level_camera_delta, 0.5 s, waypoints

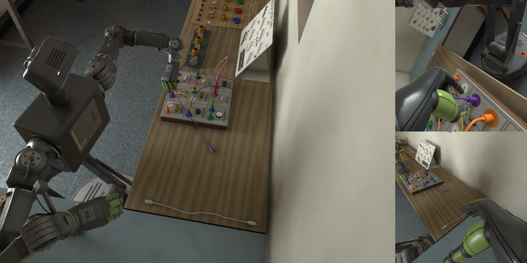R -271 868 364, -17 87 47, 94 -1 35, 96, tips 15 -12 123, 21 106 124, 4 106 125, -13 107 122, -28 104 102. L -103 1156 1096, 20 97 -12, 49 1 87, 13, tips 15 -28 124, 15 -66 125, 6 -44 74, -10 -42 64, -21 -39 59. Base. Camera 1247, 2 81 59, 100 -2 0

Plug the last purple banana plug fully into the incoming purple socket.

R499500500t500500500i500500500 L493445498511471506501t500501500i500500500m500500500r500501501l501500500 B500500500
